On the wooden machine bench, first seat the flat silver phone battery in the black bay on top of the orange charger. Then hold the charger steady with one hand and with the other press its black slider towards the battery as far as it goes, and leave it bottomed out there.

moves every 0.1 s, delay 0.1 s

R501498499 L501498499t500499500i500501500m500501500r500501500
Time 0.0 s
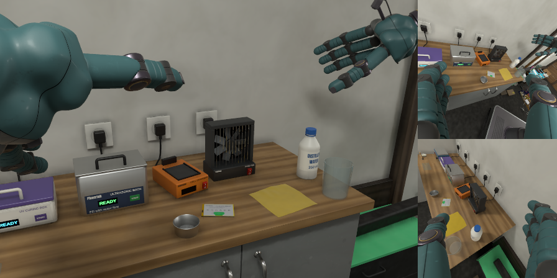C520 R590542509418553524516481597202t500381732i537616735m500616735r463616735e662392448 L457536373517542589592460501202t500620732i537383734m500383734r463383734e517422264

R498499497500498500500t500506500i500494500m500494500r500494500 Lt500494500i500506500m500506500r500506500
R493500494499496499500t500511500i500489500m500489500r500489500 Lt500488500i500512500m500512500r500512500
R488502491498493498500t500511500i500489500m500489500r500489500 Lt500489500i500512500m500512500r500512500
R484503488498491497500t500509499i500489499m500489499r500489499 Lt500491500i500511500m500511500r500511500
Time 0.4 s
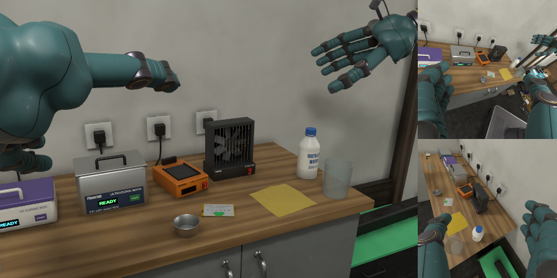C520 R587543507418554518510483598186t500391732i537606735m500606735r463606735e661393449 L457536373517542589592460501185t500609732i537395735m500395735r463395735e517422264

R479505485498489496500t500507499i500489499m500489499r500489499 Lt500493500i500511500m500511500r500511500
R476506483498488495500t500506500i500489500m500489500r500489500 Lt500494500i500511500m500511500r500511500
R473506481499486495500t500507500i500488500m500488500r500488500 Lt500494500i500511500m500511500r500511500
R471507480499484494500t500507500i500487500m500487500r500487500 Lt500493500i500511500m500511500r500511500
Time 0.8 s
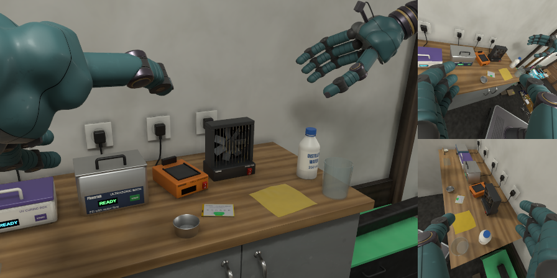C520 R576546500420560501490486599164t500399732i537592735m500592735r463592735e657394452 L457536373517542589592460501164t500601733i537409735m500409735r463409735e517422264

R470508479500483493500t500508500i500488500m500488500r500488500 Lt500492500i500511500m500511500r500511500
R470508479501483492500t500509499i500488500m500488500r500488500 Lt500491499i500511500m500511500r500511500
R471508479502484492500t500509499i500487500m500487500r500488500 Lt500491499i500511500m500511500r500511500
R471509479503484492500t500510500i500488500m500488500r500488500 Lt500490499i500512500m500512500r500512500
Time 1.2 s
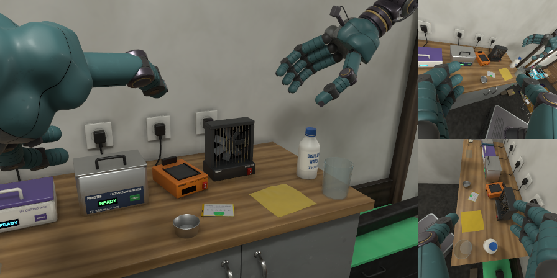C520 R563551491430569481464488592138t500409732i537576734m500576734r463576734e650396455 L457536373517542589592460501140t500591732i537422735m500422735r463422735e517422264

R470510479504484492500t500511500i500488500m500488500r500488500 Lt500490500i500512500m500512500r500512500
R470510479504484492500t500512500i500488500m500488500r500488500 Lt500489500i500511500m500511500r500511500
R470511479505485492500t500512500i500488500m500488500r500488500 Lt500489500i500505500m500505500r500505500
R470511478506485493500t500512500i500489500m500489500r500488500 Lt500489500i500504500m500504500r500504500
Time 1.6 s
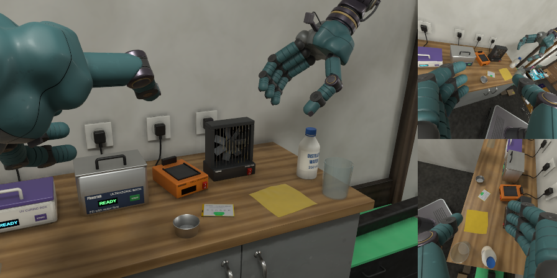C520 R550557481445578469441490580111t500422732i537561734m500561734r463561734e639399458 L457536373517542589592460501116t500579732i537435735m500435735r463435735e517422264

R471512478507486493500t500511500i500495500m500495500r500495500 Lt500489500
R471512479508486493500t500512500i500496500m500496500r500496500 Lt500489500
R472514478508486493500t500512500 Lt500496500i500504500m500504500r500504500
R472515478508486494500t500512500 Lt500486499i500509499m500509499r500509499
